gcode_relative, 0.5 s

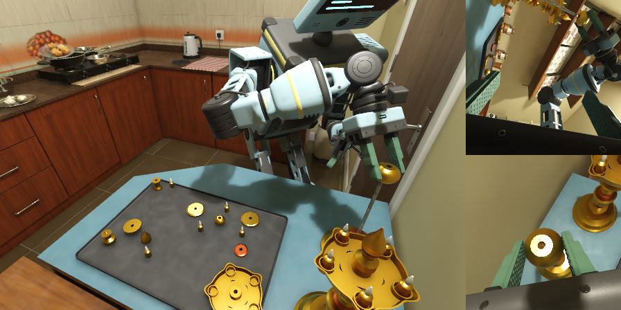R 622 -207 280, 64 -3 -77, -7 -100 -2, 48. L 348 -37 121, 53 -82 21, 2 26 96, 110. Base. Camera 858 -633 578, -77 31 -56, 38 93 -1

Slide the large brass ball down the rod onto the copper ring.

T1 G91 G1 X-0.9 Y0.3 Z-10.7 A0.0 B0.0 C0.0 S38.0
